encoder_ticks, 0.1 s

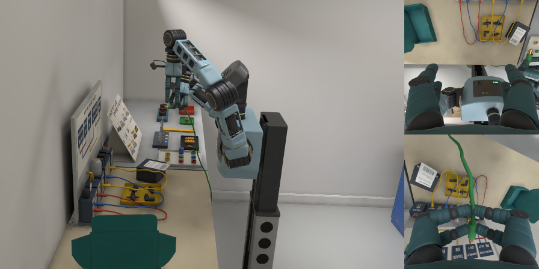R joints 114 39 -59 117 121 -104 -16, 316 -77 416, 17 26 -95, -29 93 20, 0, tips 19 -7 108, 19 5 107, -19 12 108, -19 -11 107. L joints 164 20 -116 73 -26 116 -39, 331 109 544, 0 0 -100, 0 -100 0, 112, tips 19 66 131, 19 -66 131, -19 -66 131, -19 66 131. Torso joints 749. Base. Camera 302 1826 1032, -5 -93 -35, -100 3 6
3343,2497,1382,3374,3423,865,1862,0,19,-7,108,19,5,107,-19,12,108,-19,-11,107,3915,2277,727,2874,1755,3367,1609,112,19,66,131,19,-66,131,-19,-66,131,-19,66,131,749,0,0,2048

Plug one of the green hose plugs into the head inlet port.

3433,2464,1396,3237,3449,851,1792,0,19,9,91,19,-16,82,-19,-11,82,-19,12,82,3915,2277,727,2874,1755,3367,1608,112,19,66,131,19,-66,131,-19,-66,131,-19,66,131,749,0,0,2048
